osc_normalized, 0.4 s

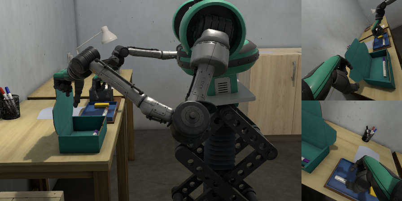R 450 -276 105, -8 30 -95, 100 0 -9, 19, tips 15 23 124, 15 71 126, 6 43 74, -10 40 66, -21 39 59. L 486 166 217, 19 -28 -94, -54 77 -34, 30, tips 15 -15 125, 16 -78 125, 6 -44 74, -10 -40 66, -22 -39 59. Base. Camera 223 1298 520, 1 -96 -27, -100 0 -2

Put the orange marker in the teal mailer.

[-0.031, -0.104, -0.312, 0.007, -0.023, 0.003, 0.60, 0.000, 0.000, 0.000, 0.000, 0.000, 0.000, 0.000, 0.000, 0.000, 0.000, 0.000, 0.000, 0.000, 0.000, 0.000, -0.001, -0.002, 0.000, 0.000, 0.000, 0.000, 0.36, 0.000, 0.000, 0.000, 0.000, 0.000, 0.000, 0.000, 0.000, 0.000, 0.000, 0.000, 0.000, 0.000, 0.000, 0.000, 0.000, 0.000, 0.000]
